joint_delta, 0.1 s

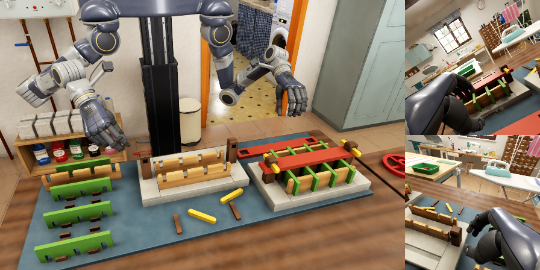R joints 77 59 -78 119 65 -65 45, 459 -184 163, 5 51 -86, 100 -2 4, 22, tips 15 28 124, 24 65 125, 6 66 126, -10 40 66, -22 39 60. L joints 96 21 -52 123 57 -77 -17, 431 345 164, 45 -17 -88, -89 0 -45, 55, tips 15 -12 124, 21 -82 125, 4 -82 125, -12 -82 122, -28 -84 109. Torso joints 578. Base. Camera 1119 -144 596, -80 23 -55, 28 96 1

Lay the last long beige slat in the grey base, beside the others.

R596489497468585509360499t500500500m500500500r500500500l500500500 L501497499499498501497501t500500500i500500500m500500500r500500500l500500500 T501 B500500500
